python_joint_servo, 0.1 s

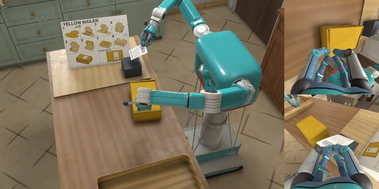R joints 77 105 -52 130 -71 36 -31, 448 -252 202, 60 58 -54, 12 -74 -66, 0, tips 0 -5 122, 6 0 122, 0 6 121, -6 0 122. L joints 118 53 -110 61 -26 81 -31, 563 192 169, -10 -49 -87, 63 -70 33, 13, tips 0 13 123, 13 0 123, 0 -13 123, -14 0 123. Torso joints 324. Base. Camera 792 1161 1329, -15 -66 -73, -97 24 -2
right.servo_j([1.336, 1.826, -0.907, 2.277, -1.237, 0.632, -0.548])
right.gripper.move(0.000)
right.move_thumb(0.000, -0.005, 0.122)
right.move_index(0.006, 0.000, 0.122)
right.move_middle(0.000, 0.006, 0.121)
right.move_ring(-0.006, 0.000, 0.122)
left.servo_j([2.068, 0.931, -1.917, 1.069, -0.447, 1.421, -0.536])
left.gripper.move(0.013)
left.move_thumb(0.000, 0.013, 0.123)
left.move_index(0.013, 0.000, 0.123)
left.move_middle(0.000, -0.013, 0.123)
left.move_ring(-0.014, 0.000, 0.123)
torso.move(0.324)
base.move(0.000, 0.000, 0.000)

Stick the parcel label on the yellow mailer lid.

right.servo_j([1.336, 1.828, -0.906, 2.278, -1.234, 0.630, -0.551])
right.move_thumb(0.000, 0.014, 0.107)
right.move_index(-0.021, 0.000, 0.099)
right.move_middle(0.000, -0.019, 0.100)
right.move_ring(0.023, 0.000, 0.098)
left.gripper.move(0.014)
left.move_thumb(0.000, 0.014, 0.123)
left.move_ring(-0.013, 0.000, 0.123)
